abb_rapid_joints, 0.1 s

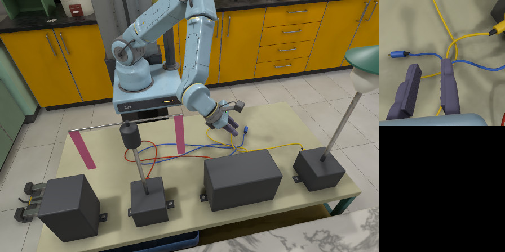R joints -56 48 -44 115 91 68 31, 531 318 84, 25 66 -71, 93 -36 0, 27. Torso joints 541. Base. Camera 1054 77 631, -72 12 -68, 20 98 -3
MoveAbsJ [-55.8,48.1,-43.9,114.6,91.0,68.2,30.9], vmax, fine, tool0;
g_MoveTo 27.4;
Set_torso [541.0];
Set_base [0.0,0.0,0.0];

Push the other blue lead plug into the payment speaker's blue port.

MoveAbsJ [-52.2,48.5,-40.4,111.4,82.9,72.6,26.3], vmax, fine, tool0;
